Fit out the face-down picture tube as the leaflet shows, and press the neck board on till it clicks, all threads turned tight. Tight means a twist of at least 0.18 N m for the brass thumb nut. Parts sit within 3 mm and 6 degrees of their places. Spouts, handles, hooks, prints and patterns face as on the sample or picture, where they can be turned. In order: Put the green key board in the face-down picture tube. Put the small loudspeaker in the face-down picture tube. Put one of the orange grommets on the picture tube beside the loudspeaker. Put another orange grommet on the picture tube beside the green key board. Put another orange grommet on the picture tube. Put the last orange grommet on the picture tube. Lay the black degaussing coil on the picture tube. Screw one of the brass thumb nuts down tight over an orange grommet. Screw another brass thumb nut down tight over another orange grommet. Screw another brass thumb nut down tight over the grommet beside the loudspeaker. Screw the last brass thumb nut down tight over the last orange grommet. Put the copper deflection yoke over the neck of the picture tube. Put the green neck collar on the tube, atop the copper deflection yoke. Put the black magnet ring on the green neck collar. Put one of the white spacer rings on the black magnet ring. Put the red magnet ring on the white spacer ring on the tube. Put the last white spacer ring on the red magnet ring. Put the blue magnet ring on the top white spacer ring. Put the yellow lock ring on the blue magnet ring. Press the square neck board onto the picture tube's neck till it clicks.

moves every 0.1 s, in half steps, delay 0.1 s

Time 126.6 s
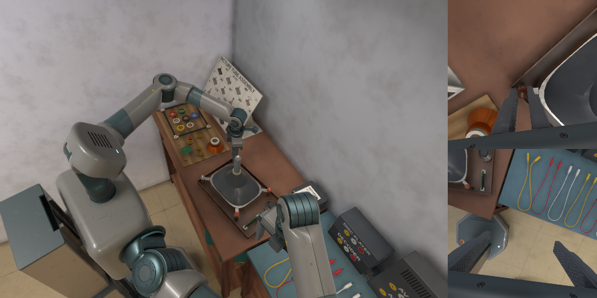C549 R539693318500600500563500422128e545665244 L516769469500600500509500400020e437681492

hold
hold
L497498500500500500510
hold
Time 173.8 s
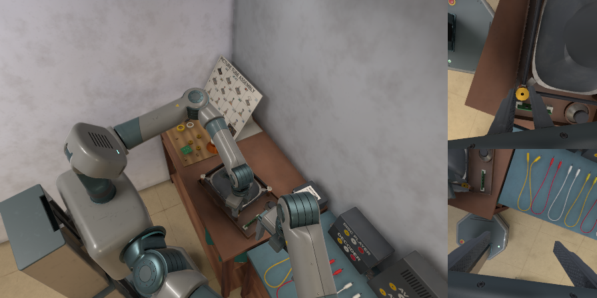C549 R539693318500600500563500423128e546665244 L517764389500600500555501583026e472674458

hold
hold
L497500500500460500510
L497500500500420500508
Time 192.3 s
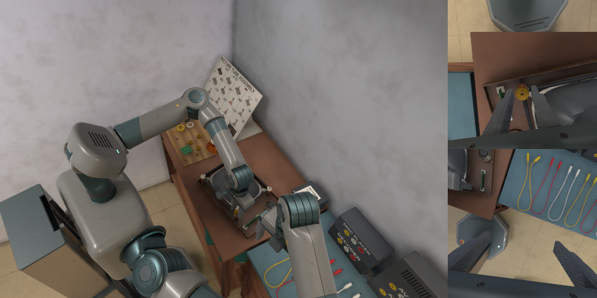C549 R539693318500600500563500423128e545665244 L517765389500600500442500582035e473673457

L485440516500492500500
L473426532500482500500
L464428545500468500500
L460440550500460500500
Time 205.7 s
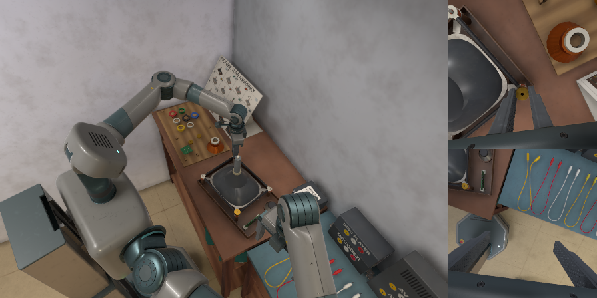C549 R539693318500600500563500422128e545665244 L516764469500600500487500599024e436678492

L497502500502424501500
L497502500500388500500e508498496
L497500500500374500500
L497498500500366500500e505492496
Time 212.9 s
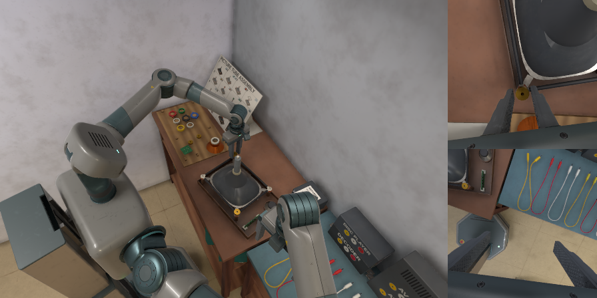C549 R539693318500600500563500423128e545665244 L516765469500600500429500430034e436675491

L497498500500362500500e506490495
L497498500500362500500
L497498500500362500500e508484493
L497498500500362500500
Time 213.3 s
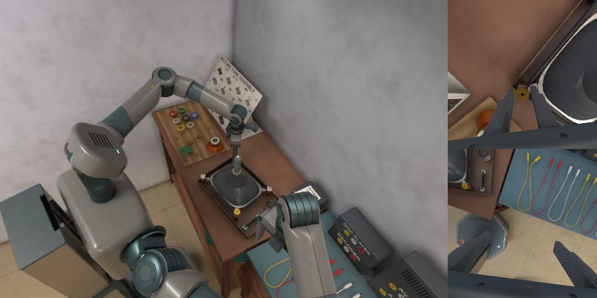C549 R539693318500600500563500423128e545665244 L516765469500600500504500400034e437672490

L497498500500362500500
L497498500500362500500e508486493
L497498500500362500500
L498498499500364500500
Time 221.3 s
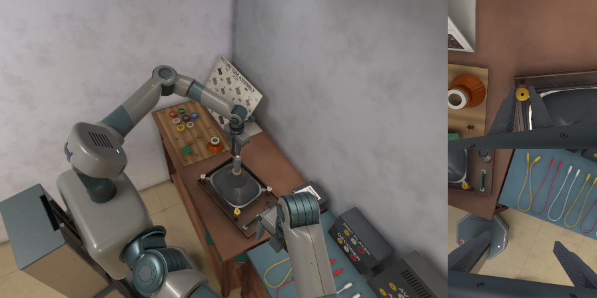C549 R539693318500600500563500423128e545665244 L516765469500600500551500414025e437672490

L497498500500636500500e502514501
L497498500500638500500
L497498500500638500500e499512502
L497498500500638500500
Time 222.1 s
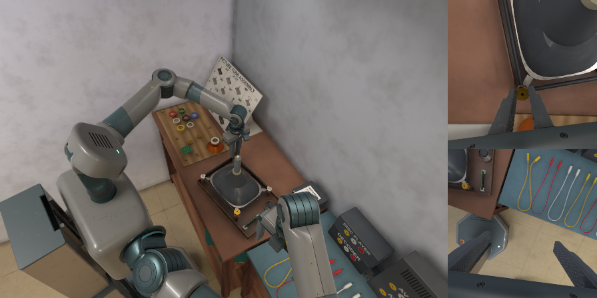C549 R539693318500600500563500422128e545665244 L516765469500600500410500457025e436676491

L497500500500638500500
L497500500500638500500
L497500500500638500500e507510498
L497500500500638500500
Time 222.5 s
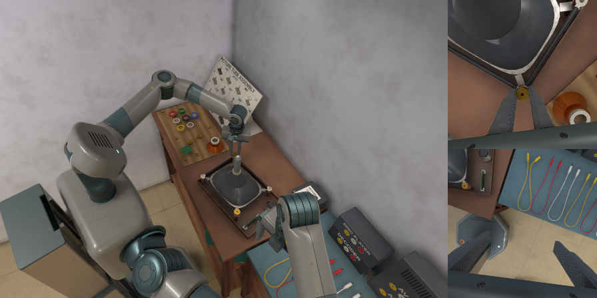C549 R539693318500600500563500423128e545665244 L516765469500600500404500528025e436678492

L497500500500636500500
L497500500500630500500e507510498
L497500500500618500500
L497500500500582500500
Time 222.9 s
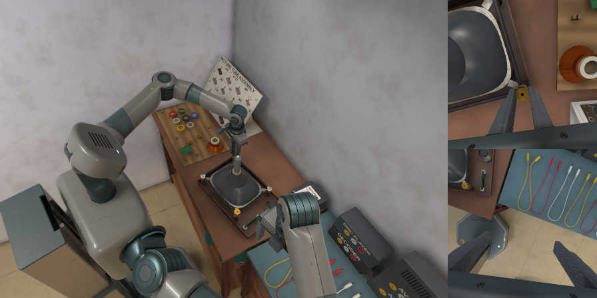C549 R539693318500600500563500423128e545665244 L516765469500600500455500589025e436679492

hold
hold
hold
hold
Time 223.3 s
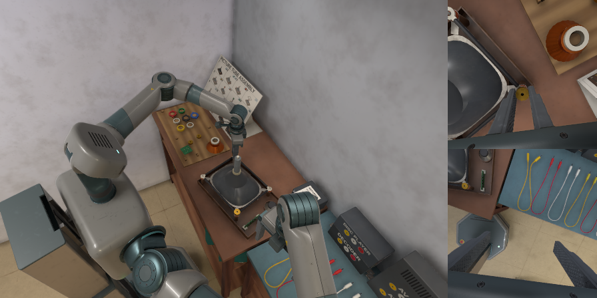C549 R539693318500600500563500423128e545665244 L516765469500600500489500599025e436679492

L497500500500460500510
L497500500500420500509e505492496
L497498500500386500500
L497496500500372500500
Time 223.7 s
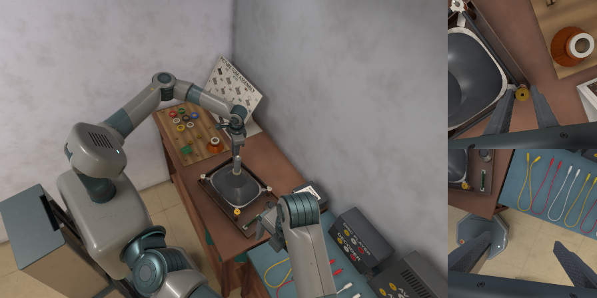C549 R539693318500600500563500423128e545665244 L516765469500600500462500592034e436678492

L498496499500364500500
L497498500500362500500e508496496
L497498500500362500500
L497498500500362500500e505490496
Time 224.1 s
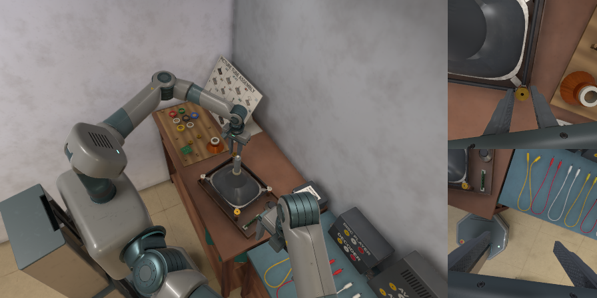C549 R539693318500600500563500422128e545665244 L516765469500600500411500545034e436678492

L498500499500362500500
L498498499500362500500e509490494
L497498500500362500500
L497498500500362500500e506486495
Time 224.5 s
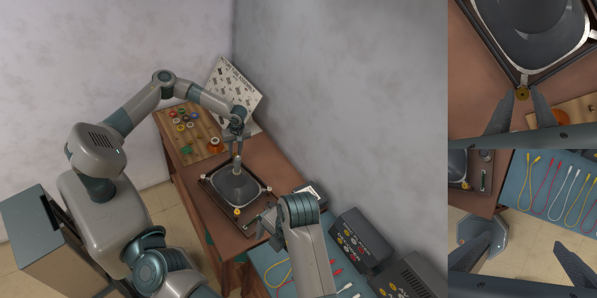C549 R539693318500600500563500423128e545665244 L516765469500600500407500464034e436676491

L497498500500362500500
L498498499500362500500
L497498500500362500500e506490495
L497498500500362500500
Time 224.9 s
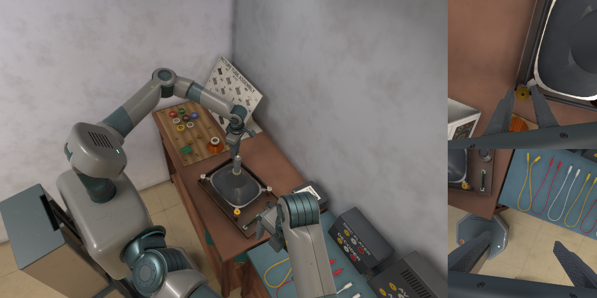C549 R539693318500600500563500423128e545665244 L516765469500600500464500407034e437674491

L497496500500364500500e508484493
L497498500500364500500
L497498500500362500500
L497498500500362500500e504488495
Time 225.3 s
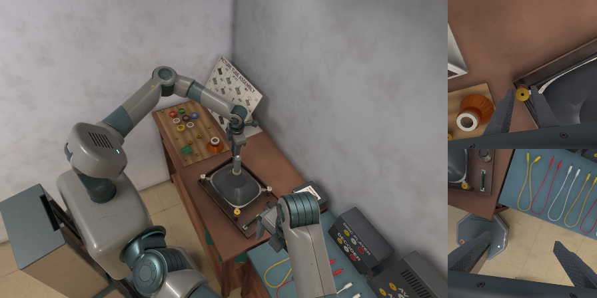C549 R539693318500600500563500422128e545665244 L516765469500600500553500415034e438671490

L497498500500362500500
L497498500500362500500e509482492
L498498499498362499500
L497498500500364500500
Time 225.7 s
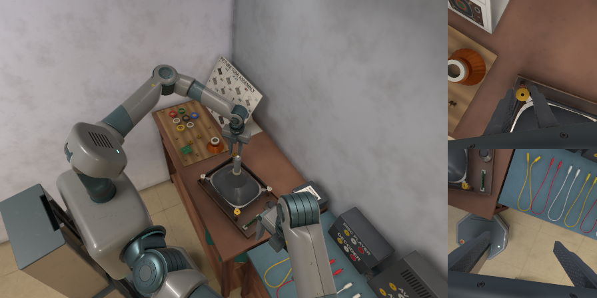C549 R539693318500600500563500423128e545665244 L516765469500600500599501483034e439668489

L497498500501368498500e509484492
L497498500501382498500
L498498499501420498500
L497498500500466500485
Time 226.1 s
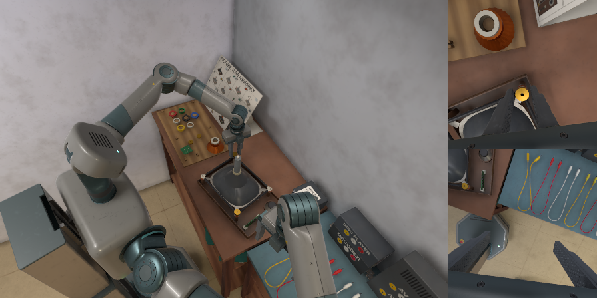C549 R539693318500600500563500423128e545665244 L516765469500600501583500556034e439665488

L497498500500526500500
L497498500498576499500e500512503
L497498500498612499500
L497498500500628500500
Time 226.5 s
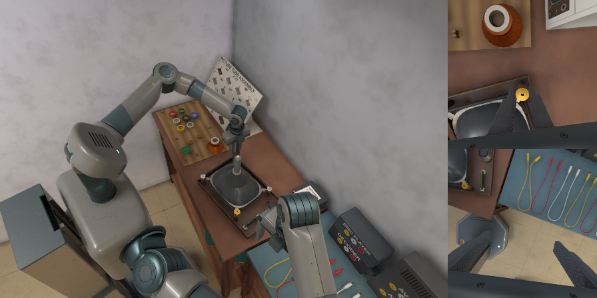C549 R539693318500600500563500423128e545665244 L516765469500600500592500540025e439667488

L497498500500636500490e499520504
L497498500500638500500
L497498500500638500500
L497498500500638500500e499522504
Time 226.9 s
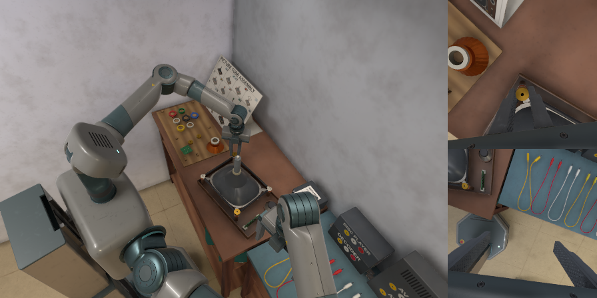C549 R539693318500600500563500423128e545665244 L516765469500600500592500460025e438670490

L497498500500638500500
L497498500500638500500e502514501
L497498500500638500500
L497498500500638500500e499512502
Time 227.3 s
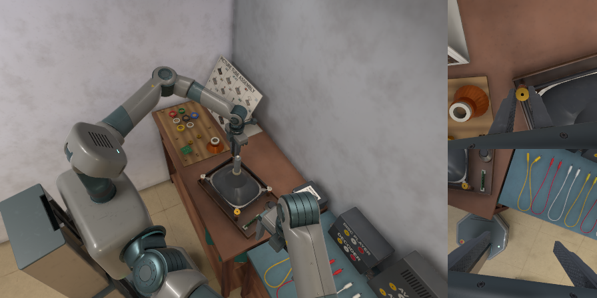C549 R539693318500600500563500423128e545665244 L516765469500600500542500409025e437672490

L497498500500638500500
L497498500500638500500e503510500
L497498500500638500500
L497498500500638500500
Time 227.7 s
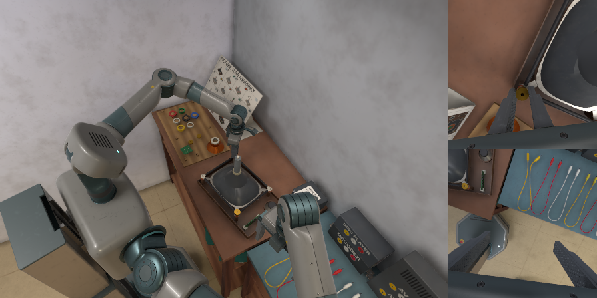C549 R539693318500600500563500422128e545665244 L516765469500600500461500408025e437674491

L497498500500638500500e502516501
L497498500500638500500
L497500500500638500500e507508498
L497500500500638500500
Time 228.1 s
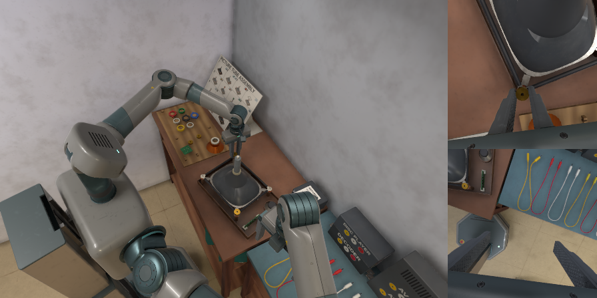C549 R539693318500600500563500423128e545665244 L516765469500600500406500467025e436676491

L497500500500638500500
L497500500500638500500e503514500
L497500500500636500500
L497500500500636500500e504504498
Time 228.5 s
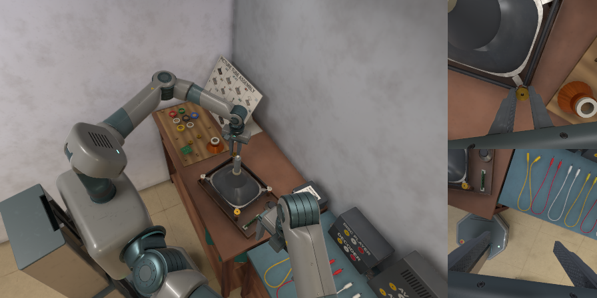C549 R539693318500600500563500423128e545665244 L516765469500600500418500557025e436678492

L497500500500632500500
L497500500500620500500
L497500500500580500500
L497500500500540500500
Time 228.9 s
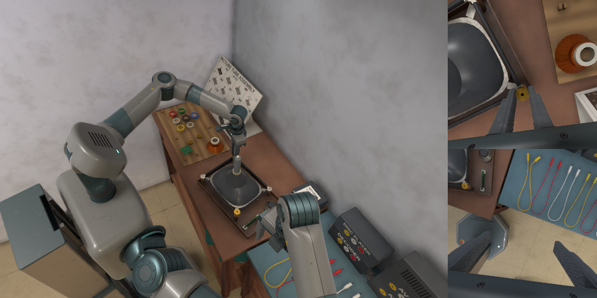C549 R539693318500600500563500423128e545665244 L516765469500600500472500596025e436679492

L497500500500514500500
hold
L497498500500500500500
hold
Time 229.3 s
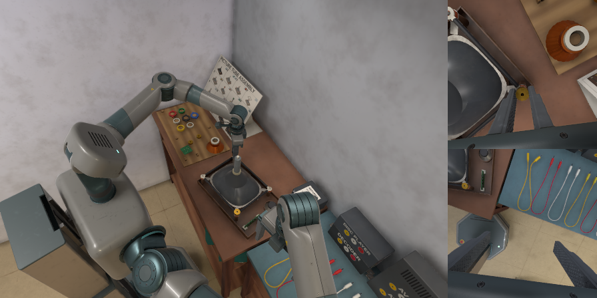C549 R539693318500600500563500423128e545665244 L516765469500600500490500599025e436680492

hold
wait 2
L497498500500480500510
L497498500500458500509
L497498500500420500500
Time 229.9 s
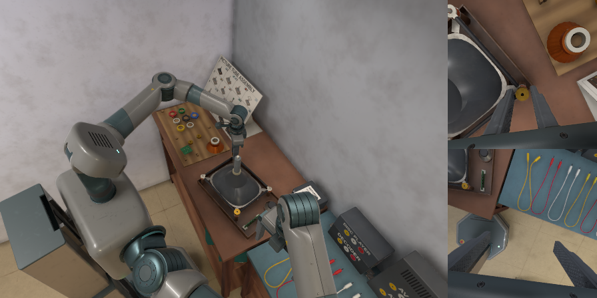C549 R539693318500600500563500423128e545665244 L516765469500600500483500599035e436680492

L497498500500390500500e501496498
L497498500501372498500
L498498499501364498500e505488496
L498498499500362500500
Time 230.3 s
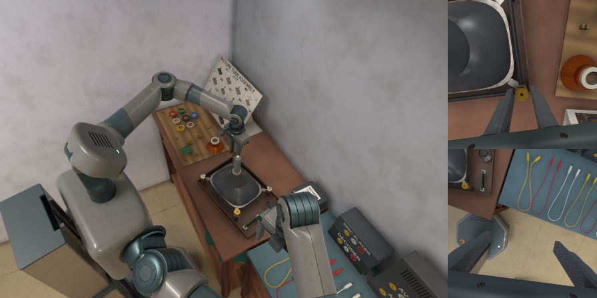C549 R539693318500600500563500423128e545665244 L516765469500600500427500569034e436679492

L498498499500362500500
L497498500500362500500e505494496
L497498500500368500500
L497498500500390500500
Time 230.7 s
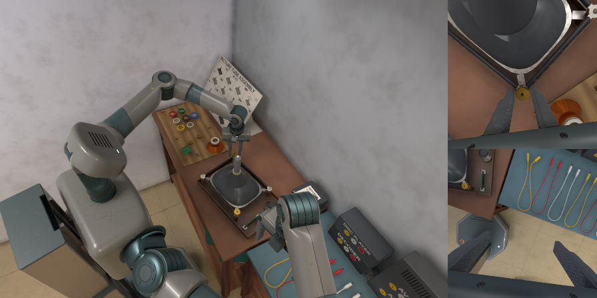C549 R539693318500600500563500423128e545665244 L516765469500600500402500482034e436677492

L498498499500420500500
L498498499500454500500
hold
hold
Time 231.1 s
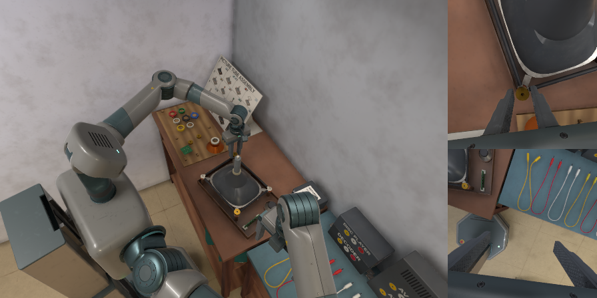C549 R539693318500600500563500423128e545665244 L516765468500600500414500448034e436677491

hold
hold
L497498500500500500485
hold
hold
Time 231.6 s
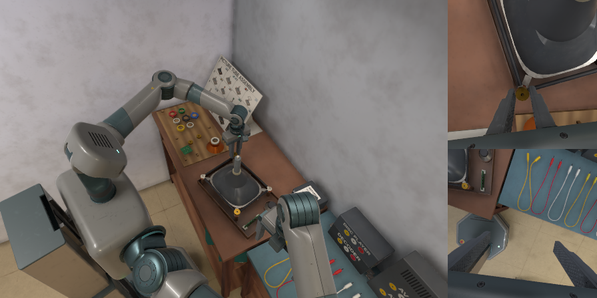C549 R539693318500600500563500423128e545665244 L516765468500600500415500448026e436677491

hold
L497498500500512500500
L497498500500534500490e501498498
L497498500500556500500
L497498500500568500500
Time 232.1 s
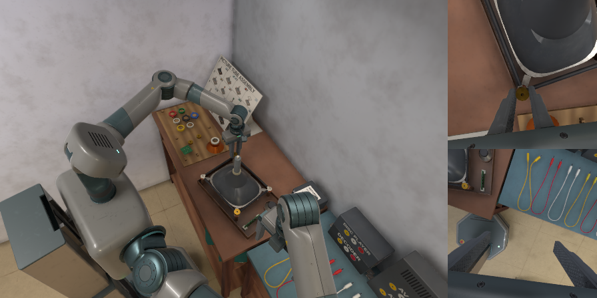C549 R539693318500600500563500423128e545665244 L516765468500600500410500457026e436677491

L497498500500558500500
L497498500500536500500
L497498500500518500500
hold
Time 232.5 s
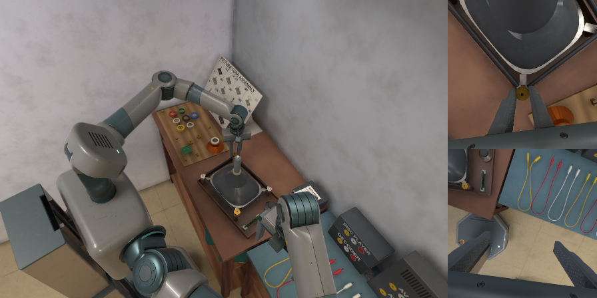C549 R539693318500600500563500423128e545665244 L516765469500600500401500484026e436678491

hold
hold
L497498500500504500510
hold
hold
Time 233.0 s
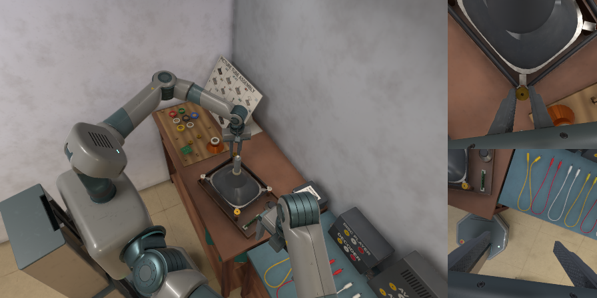C549 R539693318500600500563500423128e545665244 L516765469500600500401500486035e436678491

hold
hold
hold
L497484500
L496470502498498499500
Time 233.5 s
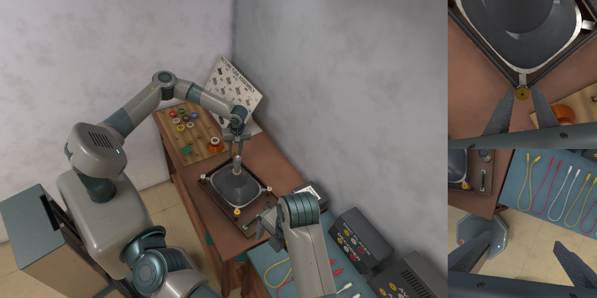C549 R539693318500600500563500422128e545665244 L516765469499600500401499487035e436678491

L481456516498494499500e481474508
L463454530500488500500
L445462547501476498500
L434478555500466500500
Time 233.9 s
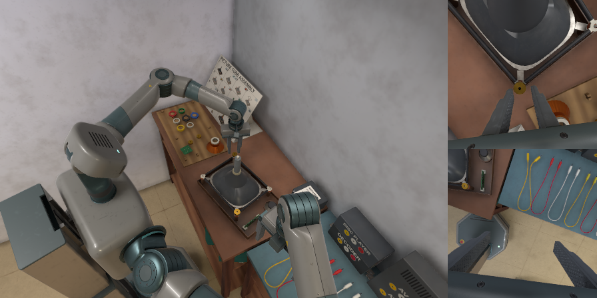C549 R539693318500600500563500423128e545665244 L514759471500600500401500484035e433674493

L430490560500458500500
L432498561500456500500e434496525
L433502560500456500500e433494523
L431504559500456500500
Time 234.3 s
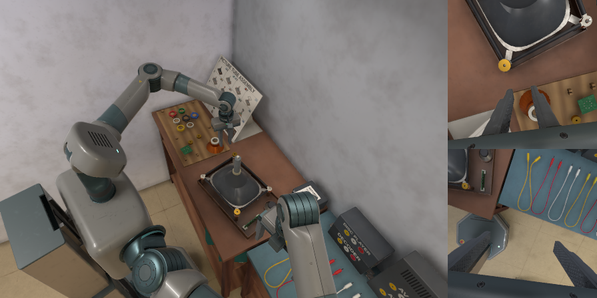C549 R539693318500600500563500422128e545665244 L501757482500600500409500459035e417672499

L433506557500456500500
L431510559500456500500
L433514560500456500500
L433516560500456500500
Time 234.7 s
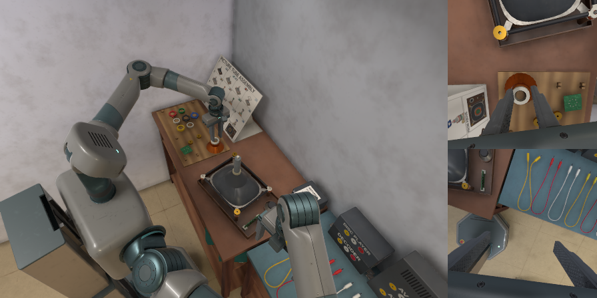C549 R539693318500600500563500422128e545665244 L491758491501600500421500439035e408672502

L434518558500456500500e444512511
L434522555499456502500e444506508
L435528554500456500500e450514507
L438534553500456500500e451516506
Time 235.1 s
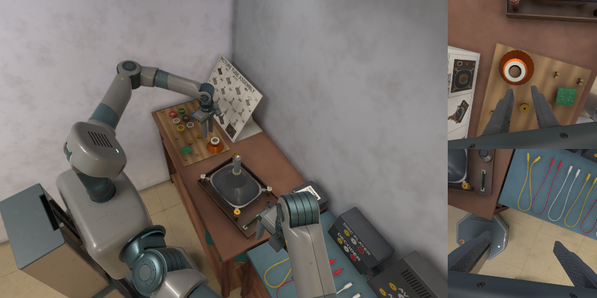C549 R539693318500600500563500423128e545665244 L480761501500600500440500420035e396674504

L443544550500460500500e456522505
L449554545502466501500e468526503
L464554531502478501500
L479544514500488500500
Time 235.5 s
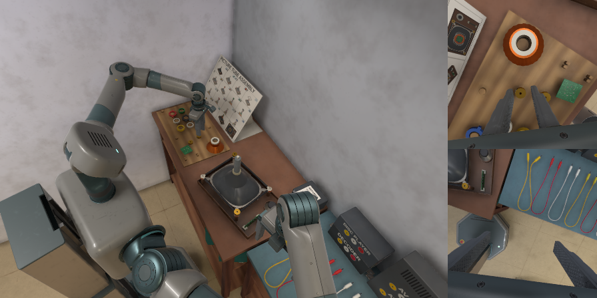C549 R538693318500600500563500423128e545665244 L469770511500600500463500407035e387679505

L491526506
hold
hold
hold
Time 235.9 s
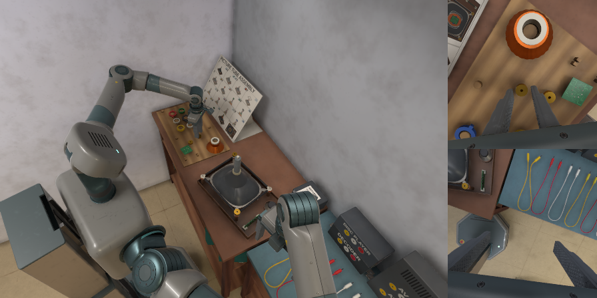C549 R539693318500600500563500422128e545665244 L467775512500600499466500406035e386681505

hold
hold
hold
L500498497
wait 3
L499508502
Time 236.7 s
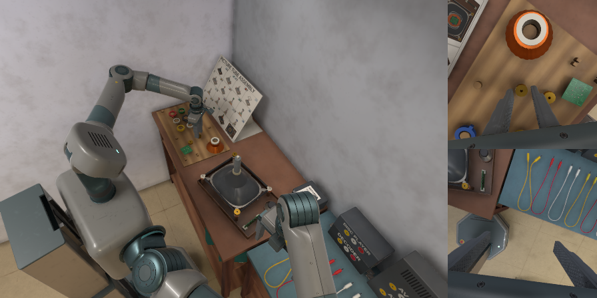C549 R539693318500600500563500423128e545665244 L467775512500600500466500406035e386681505

L499518502
L499524502
L500524500
L498516499
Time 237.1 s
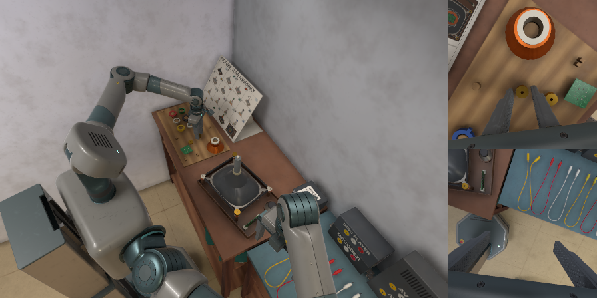C549 R539693318500600500563500423128e545665244 L467778513500600500466500406035e387682505

hold
hold
hold
L498498499502500501483
hold
